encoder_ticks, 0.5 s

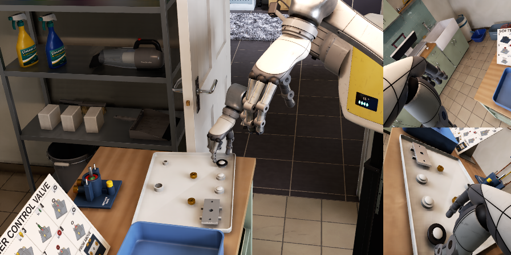R joints -63 48 12 123 44 -22 4, 171 -561 49, 3 0 -100, 100 -4 3, 36, tips 13 15 134, 17 87 135, 7 47 80, -11 44 72. L joints 99 36 -50 97 70 -107 75, 653 6 626, 0 0 -100, -100 0 0, 104, tips 9 10 133, 25 -112 135, 7 -113 135, -11 -113 131. Torso joints 858. Base. Camera 1355 527 1096, -60 -63 -50, -70 71 -5
1336,2591,2181,3453,2549,1798,2095,36,13,15,134,17,87,135,7,47,80,-11,44,72,3177,2461,1474,3156,2840,828,2896,104,9,10,133,25,-112,135,7,-113,135,-11,-113,131,858,0,0,2048

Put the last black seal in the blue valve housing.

1371,2576,2147,3412,2538,1811,2078,36,12,14,134,17,87,135,7,47,80,-11,44,72,3177,2461,1474,3156,2840,828,2897,104,9,10,133,25,-112,135,7,-113,135,-11,-113,131,858,0,0,2048
